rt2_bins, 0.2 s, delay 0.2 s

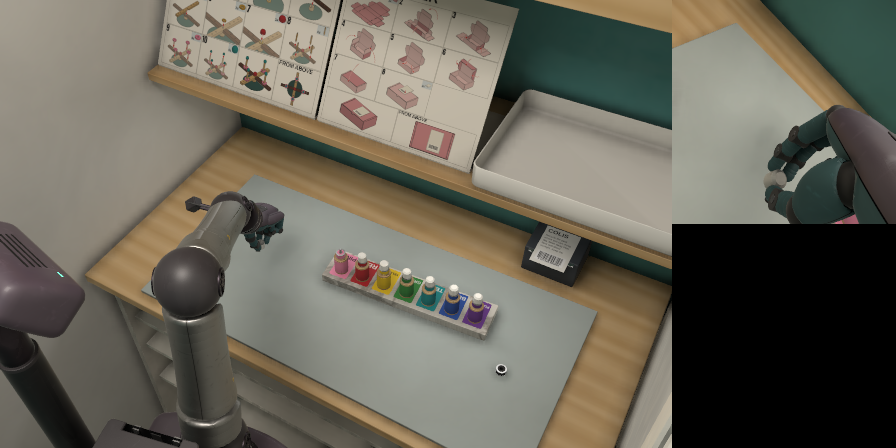R 535 115 110, 0 1 -100, 100 -4 0, 10, tips 15 33 124, 24 59 125, 6 58 125, -10 42 57, -22 41 51. Base. Camera -416 -421 1277, 65 24 -72, 31 -95 -4

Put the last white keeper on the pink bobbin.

0 135 90 131 129 129 123 255 128 128 128 128 128 128 128 128 128 128 128 128 128 128 128 128 128 128
